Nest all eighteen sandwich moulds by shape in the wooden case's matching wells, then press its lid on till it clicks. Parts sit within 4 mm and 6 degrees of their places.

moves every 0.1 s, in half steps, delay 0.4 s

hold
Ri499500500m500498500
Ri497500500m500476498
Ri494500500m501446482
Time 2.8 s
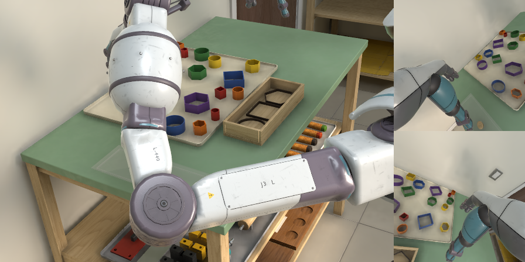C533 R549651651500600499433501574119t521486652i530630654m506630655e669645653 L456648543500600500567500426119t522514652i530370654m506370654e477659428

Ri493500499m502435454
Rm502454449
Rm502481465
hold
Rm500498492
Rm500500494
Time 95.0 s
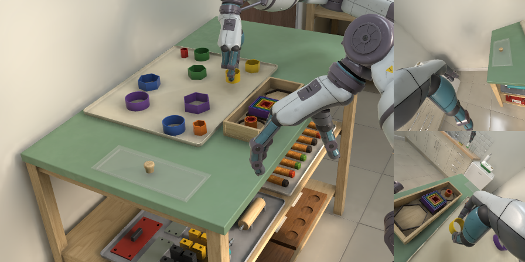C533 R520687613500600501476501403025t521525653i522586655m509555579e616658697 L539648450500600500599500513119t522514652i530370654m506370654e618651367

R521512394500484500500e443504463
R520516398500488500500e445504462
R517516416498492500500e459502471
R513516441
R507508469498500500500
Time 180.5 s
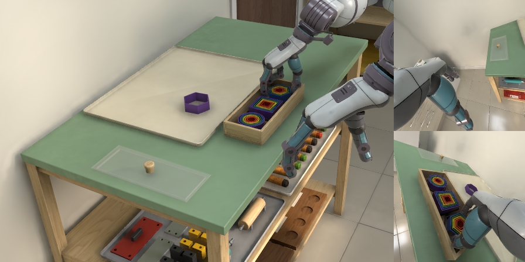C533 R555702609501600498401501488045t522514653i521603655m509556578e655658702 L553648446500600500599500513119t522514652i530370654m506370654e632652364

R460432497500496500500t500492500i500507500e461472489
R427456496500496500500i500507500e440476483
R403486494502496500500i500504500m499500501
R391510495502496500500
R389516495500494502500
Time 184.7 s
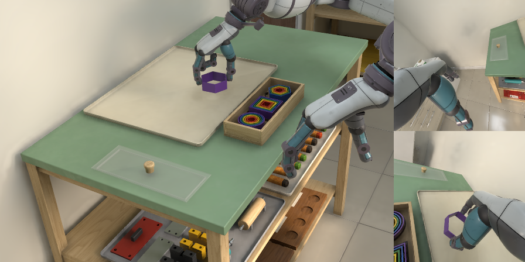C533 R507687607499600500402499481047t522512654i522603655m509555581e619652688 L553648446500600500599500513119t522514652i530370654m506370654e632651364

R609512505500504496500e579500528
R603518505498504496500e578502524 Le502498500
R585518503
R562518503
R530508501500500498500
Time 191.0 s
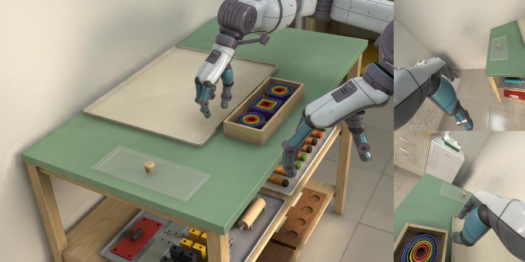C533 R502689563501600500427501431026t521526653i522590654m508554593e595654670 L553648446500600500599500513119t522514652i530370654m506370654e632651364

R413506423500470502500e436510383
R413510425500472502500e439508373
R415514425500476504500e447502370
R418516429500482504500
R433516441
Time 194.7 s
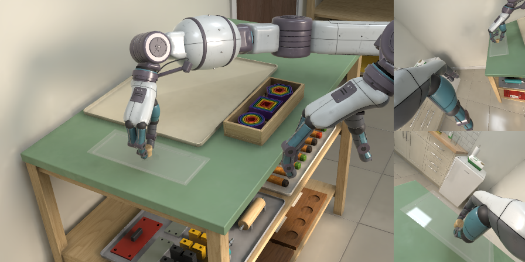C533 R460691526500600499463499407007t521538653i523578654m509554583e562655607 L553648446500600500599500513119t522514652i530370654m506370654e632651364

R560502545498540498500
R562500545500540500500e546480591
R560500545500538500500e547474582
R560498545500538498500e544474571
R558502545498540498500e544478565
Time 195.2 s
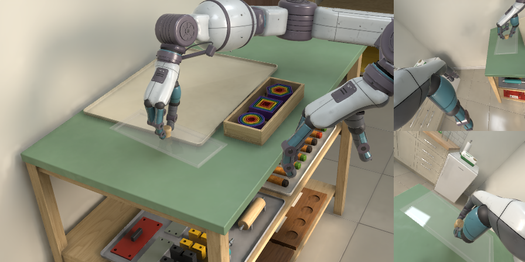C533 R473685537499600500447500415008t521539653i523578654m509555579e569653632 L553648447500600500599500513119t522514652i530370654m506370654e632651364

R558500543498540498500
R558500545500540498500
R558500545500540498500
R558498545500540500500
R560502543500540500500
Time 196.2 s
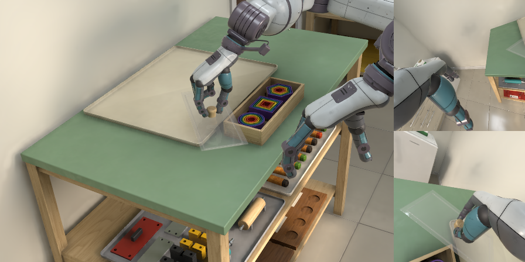C533 R503686559499600499405499470008t521539653i523578654m509555579e591644665 L553648446500600501599500513119t522514652i530370654m506370654e632651364

R558502545502540498500e524486518
R558500545502540498500e524488518
R558500543502540498500e521484514
R560500545502534498500
R564502549502524498500
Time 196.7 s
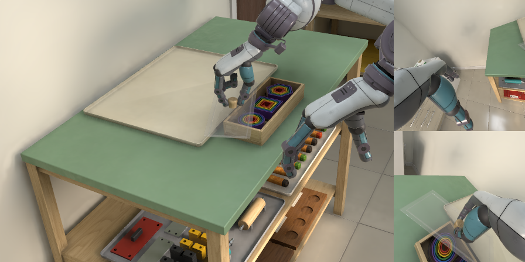C533 R518686571499600499400499505008t521539653i523578654m509555579e600641673 L553648446500600500599500513119t522514652i530370654m506370654e632651364

R562506549502514498500
R556508543
R539508529
R519504512e517500513
Re504494502
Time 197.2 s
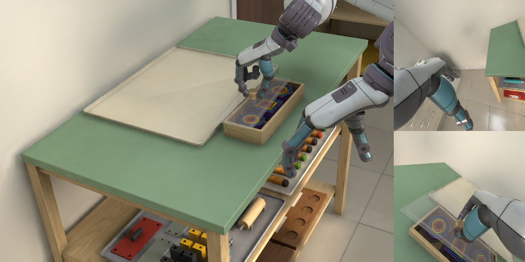C533 R534687582498600499406499535008t521539653i523578654m509555579e608639679 L553648446500600500599500513119t522514652i530370654m506370654e632651364

hold
Rt504521493
R500500502
R500504504502502500500
R500508504506502503500
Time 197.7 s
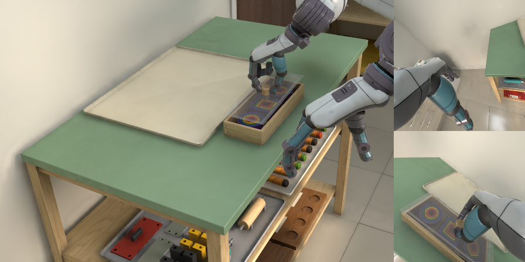C533 R542688589499600500407499537008t521539653i523578654m509555579e616640685 L553648446500600500599500513119t522514652i530370654m506370654e632651364

R500510504508504505500
R500510504506504505500
R500508502
R500508500502500500500
R500506498
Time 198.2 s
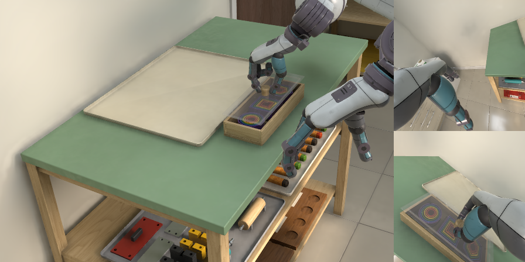C533 R542689590498600502408498538008t522539652i523578654m509555579e615640684 L553648446500600500599500513119t522514652i530370654m506370654e632651364

R498506496
R496504494
R496502494498500502500
R500502496496500502500
R504504496496500502500
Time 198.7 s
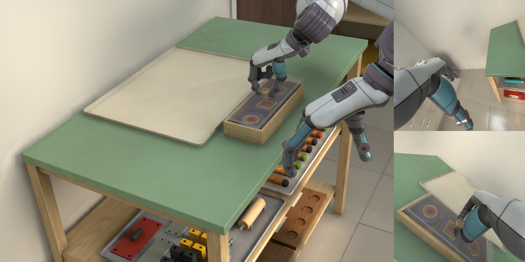C533 R542692590497600505408495539008t522539652i523578654m509555579e614641684 L553648446500600500599500513119t522514652i530370654m506370654e632651364

R506502496
R507500493
R507500493498498500500
R505500494498498498500
R502502498496500494500
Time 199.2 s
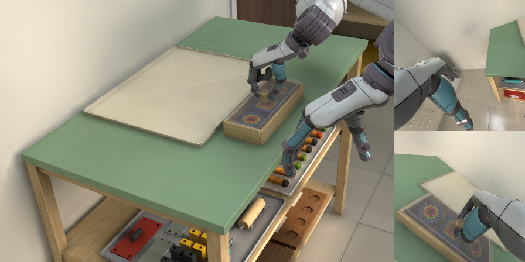C533 R541693590495600504408494540007t521539652i523579654m509555579e614642684 L553648447500600500599500513119t522514652i530370654m506370654e632651364

R498504500495500492500e502496500
R496504502495500492500
R496504502496500494500
hold
R498504500
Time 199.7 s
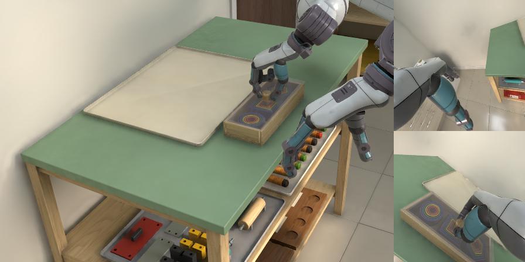C533 R543693589497600502408496540007t521539652i523579654m509555579e614643684 L553648446500600500599500513119t522514652i530370654m506370654e632651364

R498504500
hold
hold
R498506500
R498510500
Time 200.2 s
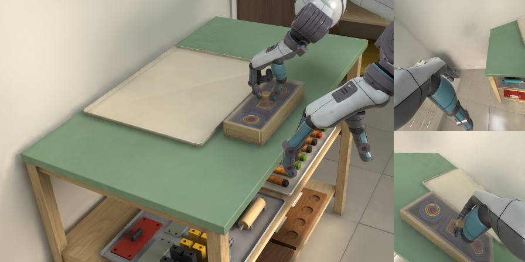C533 R542694589500600499408501540008t521539652i523578654m509555579e615643685 L553648446500600500599500513119t522514652i530370654m506370654e632651364

R498514500
R498520500
R498522500
R498524500t502522493
hold
R498524500
hold
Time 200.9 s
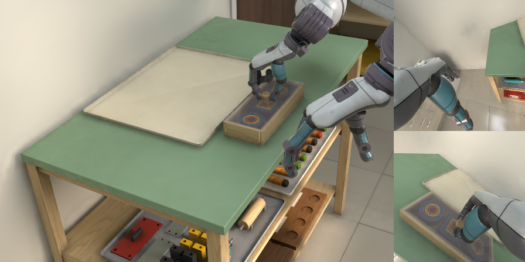C533 R542694589499600499408500540008t521538652i523578654m509555579e615643685 L554648446500600500599500513119t522514652i530370654m506370654e632651364

hold
R498518498
R498510498
R498504500
R498498500
R498496500
R498494498
hold
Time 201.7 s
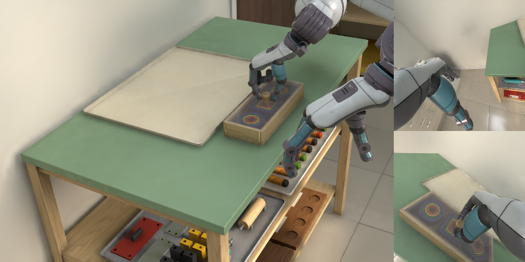C533 R542694589500600499408500540008t521538652i523578654m509555579e615643685 L553648446500600500599500513119t522514652i530370654m506370654e632652364

hold
R500494500
R500498500t501511497i501490497
R500500500t500499500i500499500
Ri500501500
hold
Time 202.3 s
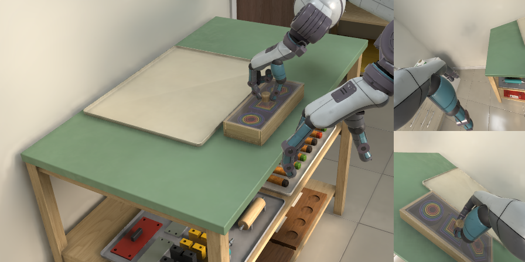C533 R542694589501600499408501540008t521538652i523578654m509555579e615643685 L553648446500600500599500513119t522514652i530370654m506370654e632652364

Rt500500499i500501500
Ri500501500
R500498500t500496500i499506500m500500501
R500496500t500490501i498511500m500499507
R500486500t500486501i498513500m500498509e502488500
R502468500t501491500i499508500m500499509e502474498
R502440500m500500507
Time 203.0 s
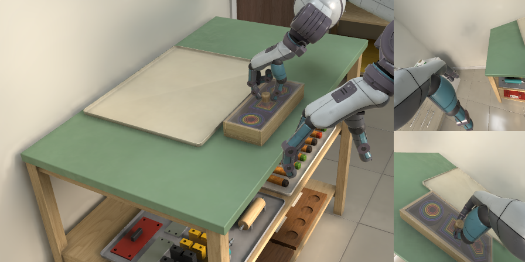C533 R542694589501600499408501540012t521535652i523580654m509555579e615643685 L553648446500600500599500513119t522514652i530370654m506370654e632651364

R502412500
R515402493m500501503
R541406483e507446491
R566420472e509442489
R582432467
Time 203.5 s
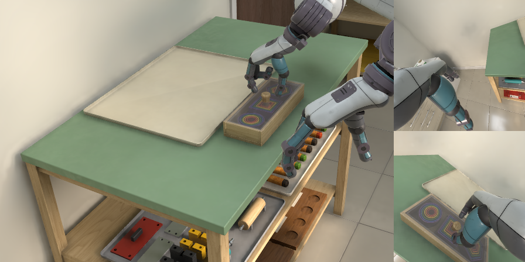C533 R542688589501600499408501540030t521523653i522593654m509554590e615639684 L553648446500600500599500513119t522514652i530370654m506370654e632651364

R589446462
R591454462
R581462465e501456484
R564468473e505456486
R543480482e501472488
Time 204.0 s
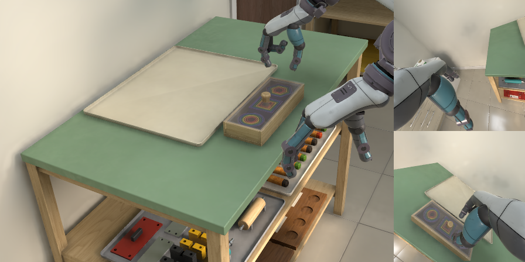C533 R553666584500600499408501540031t522522653i522594654m509555593e617627682 L553648446500600500599500513119t522514652i530370654m506370654e632651364

R519492492
hold
hold
hold
hold
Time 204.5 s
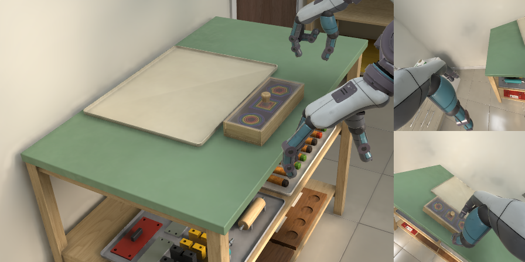C533 R572656577500600499408500540031t522522653i522594654m509555593e618617679 L553648446500600500599500513119t522514652i530370654m506370654e632651364

hold
hold
hold
hold
hold
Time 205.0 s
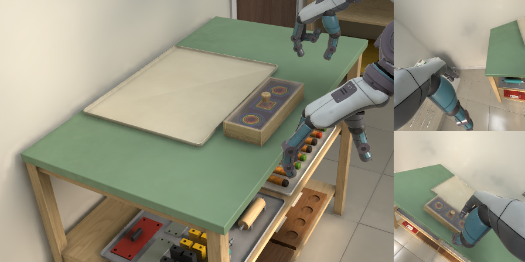C533 R572656577501600499408501540031t522522653i522594654m509555593e618617679 L553648446500600500599500513119t522514652i530370654m506370654e632651364

hold
hold
hold
hold
hold
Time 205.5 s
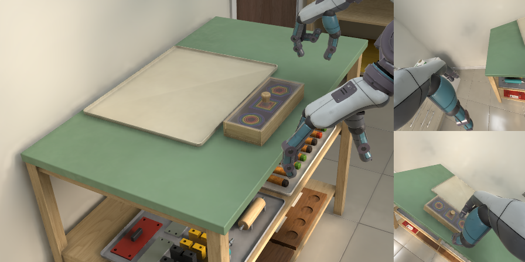C533 R572656577501600499408501540031t522522653i522594654m509555593e618617679 L553648446500600500599500513119t522514652i530370654m506370654e632651364

hold
hold
hold
hold
hold
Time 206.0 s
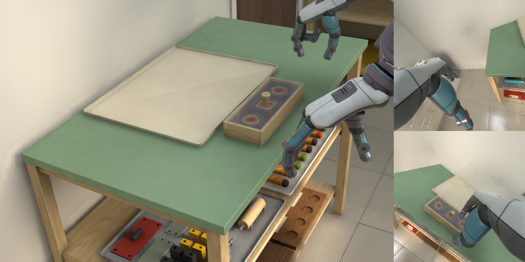C533 R572656577501600499408501540031t522522653i522594654m509555593e618617679 L553648446500600500599500513119t522514652i530370654m506370654e632651364

done
